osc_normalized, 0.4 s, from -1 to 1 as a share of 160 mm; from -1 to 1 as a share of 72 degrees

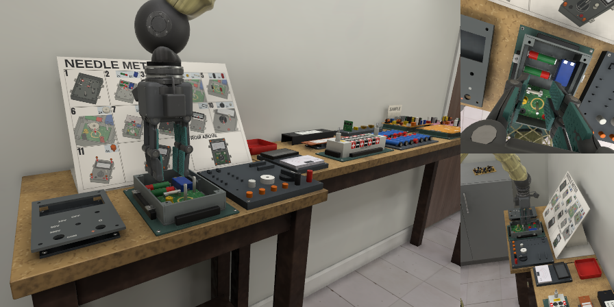R 676 -103 59, 0 0 -100, -30 -95 0, 35. Camera 268 216 219, 61 -75 -26, -77 -64 2

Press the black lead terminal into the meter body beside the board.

[-0.121, -0.200, 0.028, 0.000, -0.009, 0.046, 0.64]
